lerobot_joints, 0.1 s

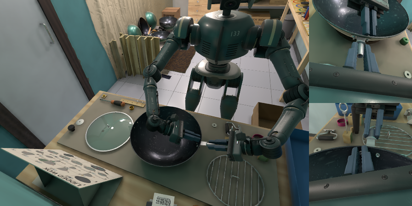R joints 66 19 -75 47 -37 70 71, 563 3 99, -15 94 -30, 95 23 23, 8. L joints 62 29 -63 58 -53 67 -82, 580 69 105, 0 -91 -42, -100 0 1, 14. Torso joints 351. Base. Camera 1004 55 748, -63 -35 -69, -40 91 -10
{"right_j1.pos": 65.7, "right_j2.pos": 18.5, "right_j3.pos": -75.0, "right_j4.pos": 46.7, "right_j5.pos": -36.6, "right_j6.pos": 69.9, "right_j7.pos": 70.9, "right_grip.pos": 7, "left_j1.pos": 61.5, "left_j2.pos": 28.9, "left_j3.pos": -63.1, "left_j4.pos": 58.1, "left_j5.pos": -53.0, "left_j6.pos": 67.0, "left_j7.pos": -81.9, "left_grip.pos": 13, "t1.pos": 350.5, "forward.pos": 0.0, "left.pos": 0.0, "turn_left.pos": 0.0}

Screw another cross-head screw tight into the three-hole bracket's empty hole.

{"right_j1.pos": 65.9, "right_j2.pos": 21.0, "right_j3.pos": -77.6, "right_j4.pos": 51.2, "right_j5.pos": -34.1, "right_j6.pos": 64.1, "right_j7.pos": 91.1, "right_grip.pos": 5, "left_j1.pos": 61.4, "left_j2.pos": 29.0, "left_j3.pos": -63.1, "left_j4.pos": 58.6, "left_j5.pos": -53.2, "left_j6.pos": 66.5, "left_j7.pos": -82.3, "left_grip.pos": 0, "t1.pos": 350.5, "forward.pos": 0.0, "left.pos": -0.1, "turn_left.pos": 0.0}
